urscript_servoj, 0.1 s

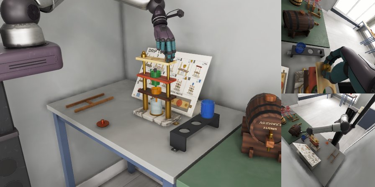R joints -29 71 -65 79 25 65 91, 560 -171 297, 0 -1 -100, -46 -89 0, 19, tips 15 30 124, 24 63 125, 6 64 126, -10 43 56, -22 42 51. Torso joints 860. Base. Camera -166 -886 526, 58 73 -36, 77 -63 -4
servoj([-0.4996, 1.2315, -1.1322, 1.3861, 0.4379, 1.1399, 1.5841])
rq_move(206)
set_thumb([0.015, 0.030, 0.124])
set_index([0.024, 0.063, 0.125])
set_middle([0.006, 0.064, 0.126])
set_ring([-0.010, 0.043, 0.056])
set_little([-0.022, 0.042, 0.051])
set_torso([0.860])
set_base([0.000, 0.000, 0.0000])

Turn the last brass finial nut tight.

servoj([-0.4167, 1.2769, -1.1404, 1.2406, 0.4814, 1.3812, 1.8009])
rq_move(246)
set_thumb([0.018, 0.055, 0.115])
set_index([0.022, 0.049, 0.121])
set_middle([0.006, 0.049, 0.119])
set_ring([-0.010, 0.042, 0.056])
set_little([-0.021, 0.041, 0.051])
set_base([0.000, 0.000, 0.0004])
